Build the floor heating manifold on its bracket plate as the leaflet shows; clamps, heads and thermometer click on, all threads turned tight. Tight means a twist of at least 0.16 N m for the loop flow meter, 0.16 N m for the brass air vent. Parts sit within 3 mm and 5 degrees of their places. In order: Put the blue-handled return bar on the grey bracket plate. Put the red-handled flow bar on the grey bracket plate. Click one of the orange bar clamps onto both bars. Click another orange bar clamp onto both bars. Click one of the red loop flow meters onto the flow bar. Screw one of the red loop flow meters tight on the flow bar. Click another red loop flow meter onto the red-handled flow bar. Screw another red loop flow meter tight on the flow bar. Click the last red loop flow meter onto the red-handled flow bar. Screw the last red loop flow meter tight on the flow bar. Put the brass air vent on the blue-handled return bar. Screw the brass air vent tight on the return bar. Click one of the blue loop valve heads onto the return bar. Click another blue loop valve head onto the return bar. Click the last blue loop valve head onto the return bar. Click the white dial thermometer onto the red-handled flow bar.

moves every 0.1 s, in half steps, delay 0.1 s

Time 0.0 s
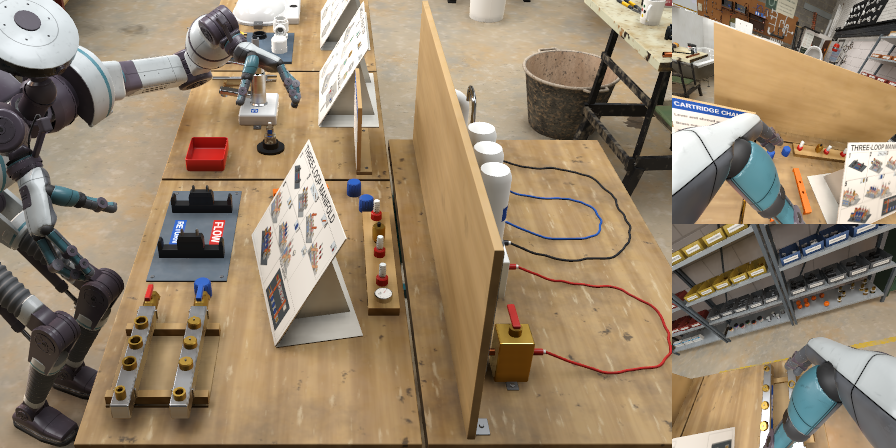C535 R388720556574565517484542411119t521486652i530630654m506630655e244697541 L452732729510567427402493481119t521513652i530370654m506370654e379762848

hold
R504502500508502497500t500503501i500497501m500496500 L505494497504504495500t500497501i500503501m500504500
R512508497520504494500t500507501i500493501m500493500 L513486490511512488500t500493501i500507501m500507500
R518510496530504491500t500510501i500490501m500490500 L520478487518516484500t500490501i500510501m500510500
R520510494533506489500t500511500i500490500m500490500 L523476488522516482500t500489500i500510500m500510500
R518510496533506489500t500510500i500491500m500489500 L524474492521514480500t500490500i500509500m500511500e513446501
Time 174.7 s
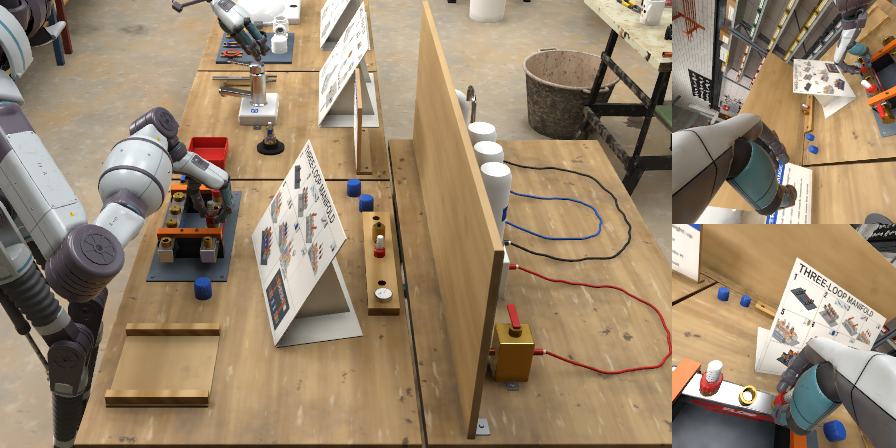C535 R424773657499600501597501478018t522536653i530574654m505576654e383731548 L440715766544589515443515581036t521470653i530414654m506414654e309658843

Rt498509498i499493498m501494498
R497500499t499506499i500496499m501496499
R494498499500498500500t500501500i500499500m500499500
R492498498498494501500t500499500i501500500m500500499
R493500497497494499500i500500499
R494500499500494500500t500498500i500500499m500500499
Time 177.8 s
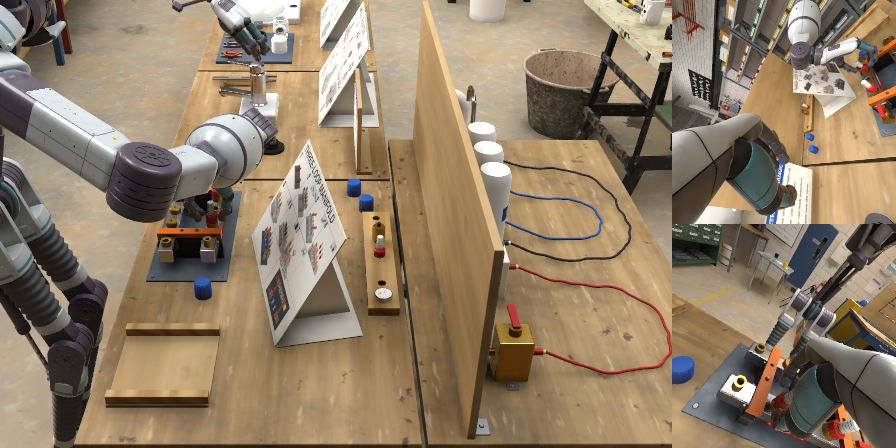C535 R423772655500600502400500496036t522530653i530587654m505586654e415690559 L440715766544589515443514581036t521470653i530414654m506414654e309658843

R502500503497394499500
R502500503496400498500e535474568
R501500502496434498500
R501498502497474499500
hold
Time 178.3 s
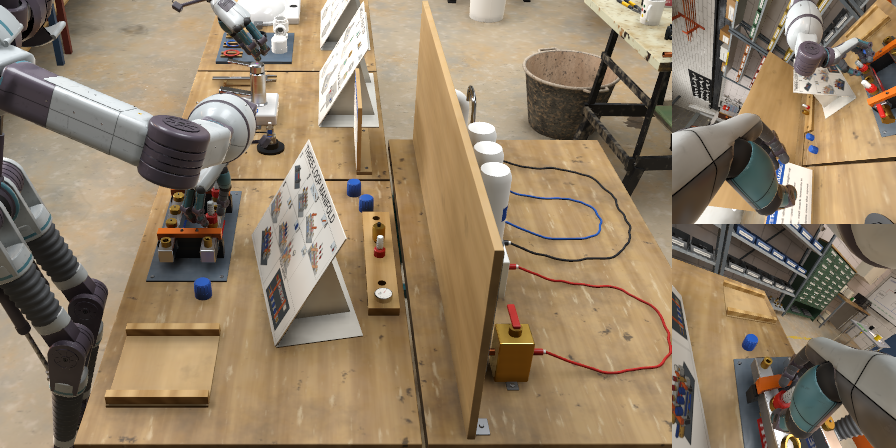C535 R424772655500600501437500422036t522530653i530587654m505586654e424685576 L440714766544589515443515581036t521470653i530414654m506414654e309658843

hold
R500500500
hold
Rt500502500i500498500m500497500
Rt500504500i500496500m500495500
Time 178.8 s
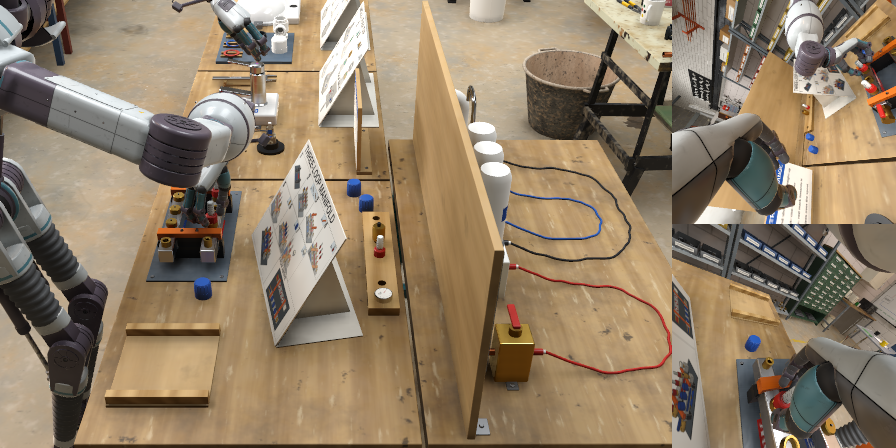C535 R423772655499600500438499421036t522530653i530587654m505586654e424685576 L440715766544589515443515581036t521470653i530414654m506414654e309658843

hold
Rt499504500i500496500m500495500
Rt499504500i500497500m500495500
Rt500499500i500497500m500495500
Rt500498500i500496500m500495500
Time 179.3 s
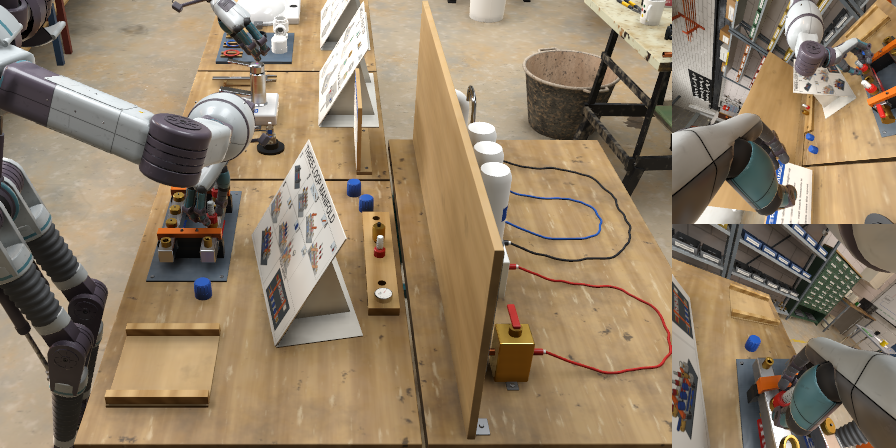C535 R424772655499600500438499421026t521534653i530581654m505579654e425685577 L440714766544589515443515581036t521470653i530414654m506414654e309658843

Rm500495500
Ri500496500m500495500
Ri500496500m501500500
Ri500496500
Rt500507499i500498499m500498499
Rt501516496i500493497m500494498
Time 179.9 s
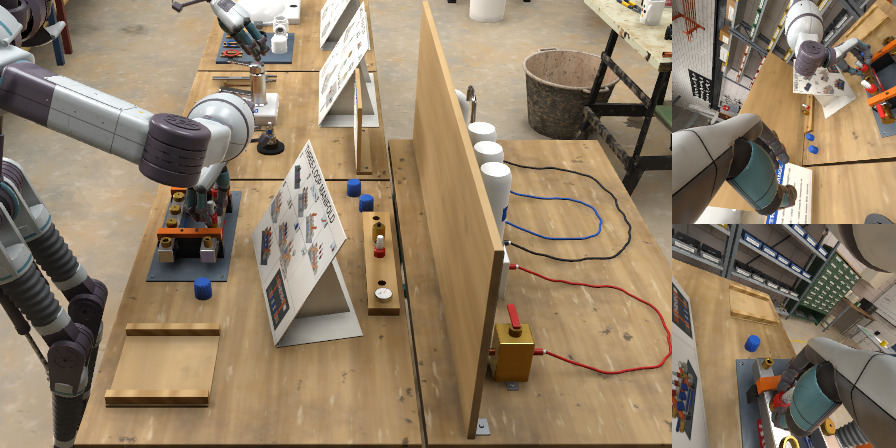C535 R423772655499600500438499421023t521532653i530576655m506575655e424685576 L440714766544589515443515581036t521470653i530414654m506414654e309658843

Rt502519495i500490496m500492497
Rt502520494i500488496m501492497
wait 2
R499500498500542500500m500492497e500476488
R499500498500584500500e489482464
R499500498500600500500t501521494i499488496m500492497
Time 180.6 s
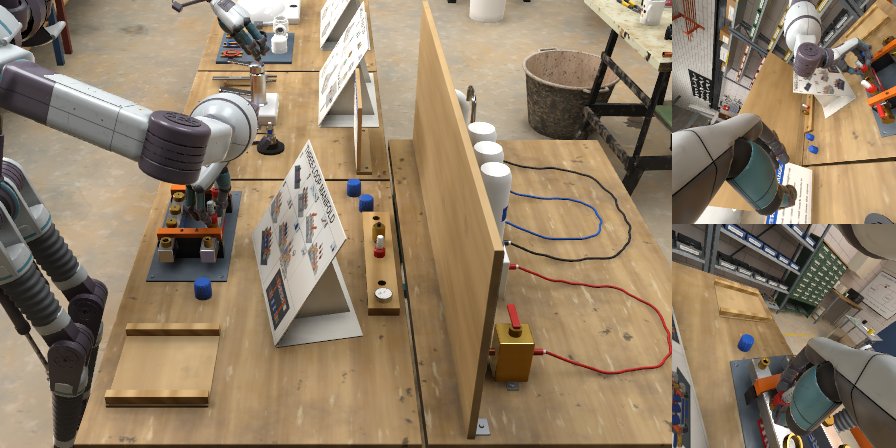C535 R423772655500600500424500435018t522535653i531575654m506573654e425683576 L440714766544589515443515581036t521470653i530414654m506414654e309658843

R497500499500598500500t502525493i499485495m501490496
R497498499501600502500t503528491i499483494m501489495
R497500499501604502500
R497500499501606502500
R497498499502604499500e432508406
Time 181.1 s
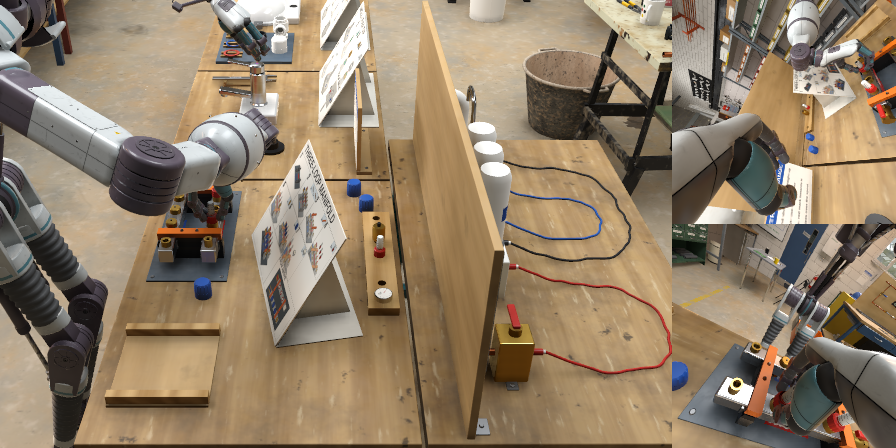C535 R423773656500600499403500523017t521536653i531574654m506573654e415688558 L440714766544589514443515581036t521470653i530414654m506414654e309658843

R497498499502604499500
R497498499503604501500e429494412
R497498499503580501500
R497498499504548500500
R499498498502532499500
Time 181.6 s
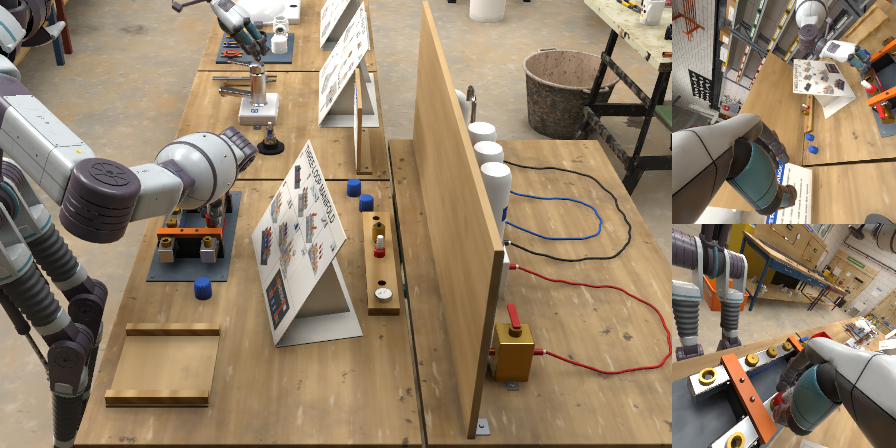C535 R423773656499600499451501587017t520536653i531574654m506573654e399688537 L440714766544589514443515581036t521470653i530414654m506414654e309658843

R500500500500498500500
R500500500500486500500
hold
hold
hold
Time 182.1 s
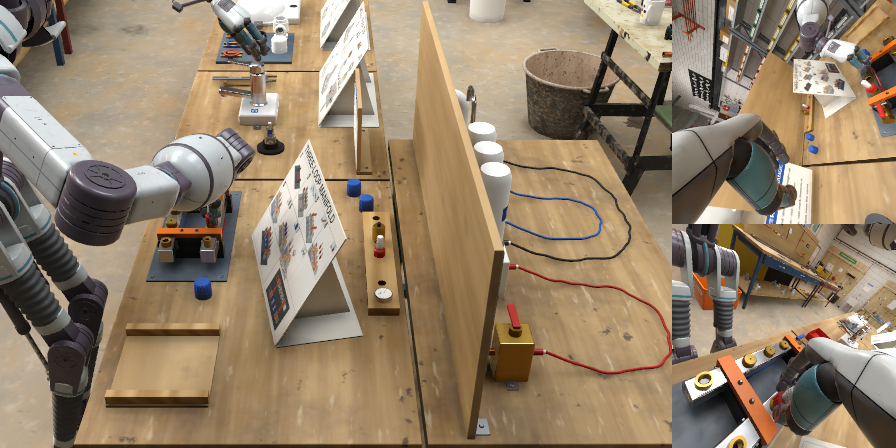C535 R423773656499600499453500588017t521536653i531575654m506573654e398689536 L440715766544589515443515581036t521470653i530414654m506414654e309658843

R500500500500532500500t503526491i498485494
R500500500500562500500t503519494i498489496m501492496e465488463
R500500500500574500500t503520494i499488496
R498500501502570499500t503523493i499486495m501490496e453514463
R498500501502566499500t503526491i499484494e439550467
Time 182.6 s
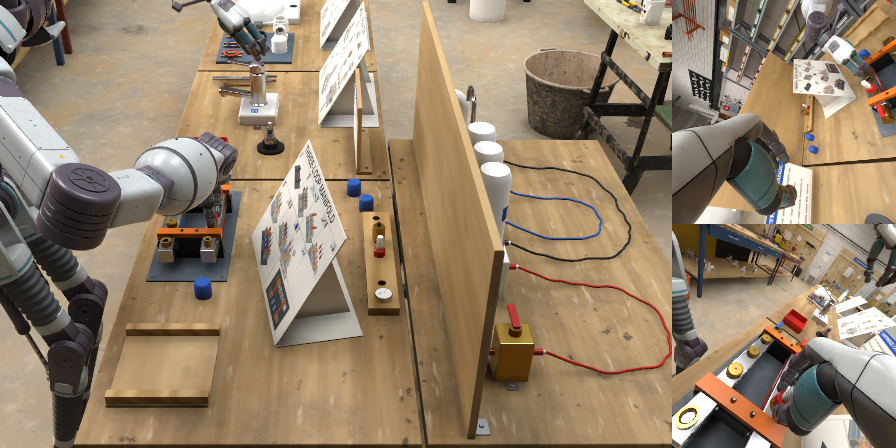C535 R423773656498600499494501600018t522536653i530575654m506573654e392687530 L440714766544589514443515581036t521470653i530414654m506414654e309658843

R498500501502562499500t503528491i499483494m500489496e443558477
R498500501500554500500m500489495
R498500501500544500500
R498500501499538498500
R498500501499536498500
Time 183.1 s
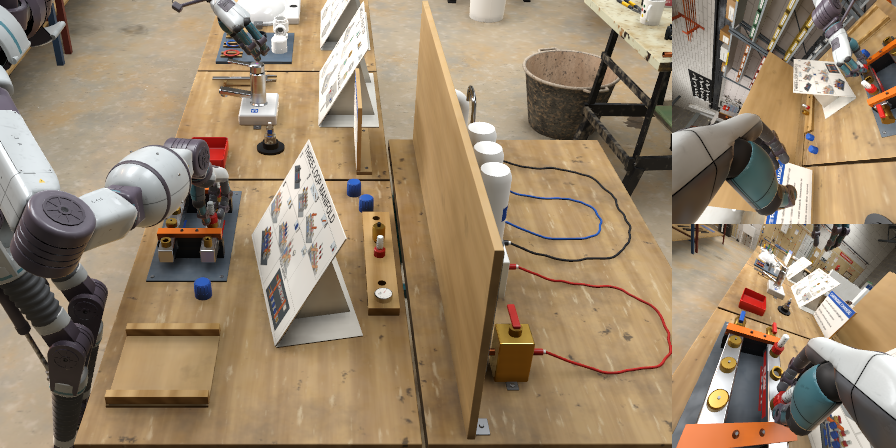C535 R423773656498600500542501591017t522536653i529575654m505572654e381698525 L440714766544589514443515581036t521470653i530414654m506414654e309658843

R498500501499536498500
R498500501500538500500
R498500501500538500500
R498500501499538498500
R498500501499538498500e496528512
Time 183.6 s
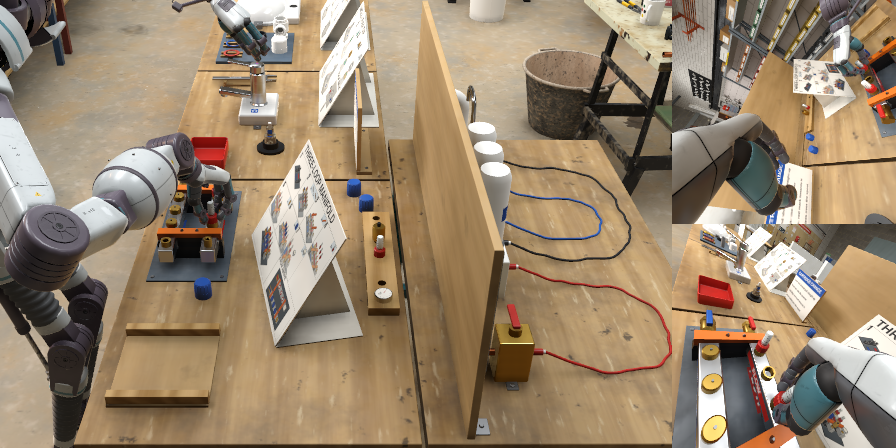C535 R423773656498600501570501571017t521536653i530575654m505572654e377705526 L440714766544589514443515581036t521470653i530414654m506414654e309658843

R500498500500538500500
R500498500500538500500
R500498500499534498500
R500498500497526499500
R500498500497518499500
